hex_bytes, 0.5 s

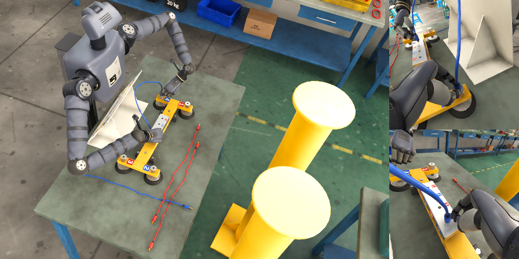R -57 1540 1174, -10 88 46, 94 -7 34, 0, tips 8 54 117, 18 48 122, 6 45 63, -10 42 57, -22 41 52. L -28 1551 1509, -45 88 15, 42 6 91, 1, tips 14 -36 123, 16 -59 125, 7 -45 63, -10 -43 56, -22 -42 51. Base. Camera 2478, 8 78 62, 99 -11 0

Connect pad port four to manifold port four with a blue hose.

7D67F98417C78017F6FFF8168A57AD81E7547AE8007F480E8027F18108087EE80A7D080E84382C807813FFF80D7E77EB8088127ED8008008008008008008008008008008007FD
